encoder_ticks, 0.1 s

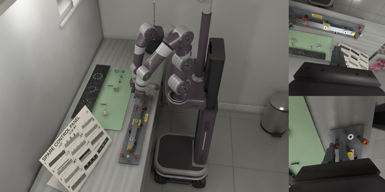R joints -31 35 24 108 1 13 -58, 349 -13 885, -1 0 -100, -100 2 1, 17. L joints 38 -5 -4 138 12 42 -47, 288 332 1142, 22 0 -98, 0 100 0, 0. Torso joints 759. Base. Camera 45 1475 2309, 12 -71 -69, -99 -14 -3
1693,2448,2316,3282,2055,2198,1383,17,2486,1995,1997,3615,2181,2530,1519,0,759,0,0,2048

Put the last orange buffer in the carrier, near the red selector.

1694,2448,2316,3282,2053,2199,1385,10,2471,2003,2004,3616,2186,2506,1527,0,759,0,0,2048
